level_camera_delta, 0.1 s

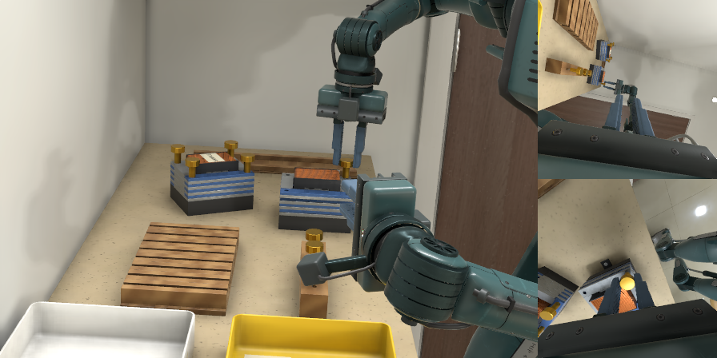R 156 451 1464, -2 100 -1, 97 1 -26, 24. L 108 333 930, -23 -1 97, -1 -100 -1, 17. Base. Camera 553, 2 32 95, 100 -5 0

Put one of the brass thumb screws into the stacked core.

R500501499500499500515 L500500500 B500500500
